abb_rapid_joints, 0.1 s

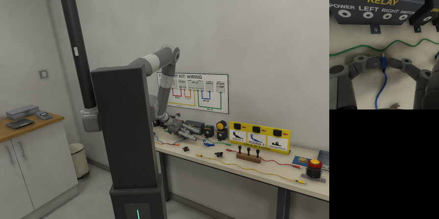R joints 30 76 19 109 71 -64 67, 525 -233 15, 22 -58 -78, -70 -66 29, 16, tips 0 -21 158, 30 121 160, 0 18 160, -30 124 157. Torso joints 981. Base. Camera -985 -242 733, 95 9 -31, 6 -99 -10
MoveAbsJ [29.5,75.6,18.6,109.1,70.9,-63.9,67.2], vmax, fine, tool0;
g_MoveTo 15.6;
Set_thumb [0.0,-20.9,157.8];
Set_index [30.3,121.1,160.2];
Set_middle [0.0,18.0,160.1];
Set_ring [-30.3,124.5,157.2];
Set_torso [981.4];
Set_base [0.0,0.0,0.0];

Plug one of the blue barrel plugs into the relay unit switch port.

MoveAbsJ [27.4,77.3,16.9,112.3,66.0,-72.3,79.4], vmax, fine, tool0;
g_MoveTo 15.2;
Set_thumb [0.0,-19.8,157.7];
Set_index [30.3,126.1,156.2];
Set_middle [0.0,18.2,160.0];
Set_ring [-30.3,125.2,157.1];
